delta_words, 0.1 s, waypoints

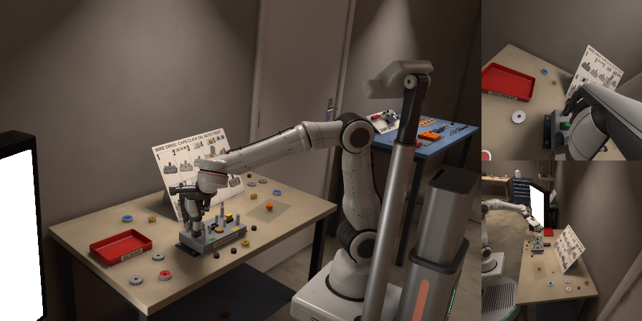R -126 693 1256, -2 100 5, -39 -6 92, 26, tips 24 33 154, 23 99 157, 9 61 105, -14 57 94, -30 55 84. Base. Camera 794, 2 34 94, 100 -6 0

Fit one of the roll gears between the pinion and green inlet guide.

R left 44 down 17 near 21 cw 8 open 1t500500500i500500500m500500500r500501500l500500500 B500499500
